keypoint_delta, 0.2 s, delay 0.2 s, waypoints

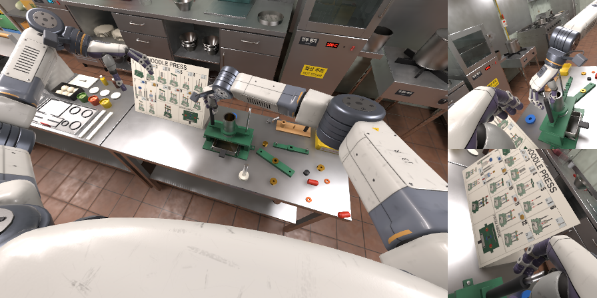R -50 518 525, 1 100 3, -47 -2 88, 29, tips 15 25 124, 24 69 126, 6 69 125, -10 41 63, -22 39 56. L -290 358 500, 39 90 -21, -84 26 -47, 90, tips 15 6 124, 20 -99 125, 4 -99 125, -12 -99 121, -28 -99 105. Base. Head 9 58. Camera 1502, 0 85 53, 100 0 0

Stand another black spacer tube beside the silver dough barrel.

R498473501498499502503500494t500500500i499499500m500500500r500500502l501501503 L501500500495502497502501503t500500500i500499500m500501500l500501500 B500500500 E500500
